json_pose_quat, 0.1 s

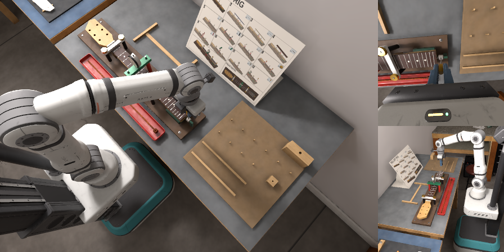R 448 -137 128, -3 0 -100, 0 -100 0, 11. Camera 251 -362 891, 20 23 -95, 72 -70 -2
{"arm": {"position": [0.448, -0.137, 0.128], "rotation": [0.000, -1.000, -0.002, 0.015], "gripper": 0.011}}

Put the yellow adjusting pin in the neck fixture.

{"arm": {"position": [0.448, -0.137, 0.126], "gripper": 0.000}}
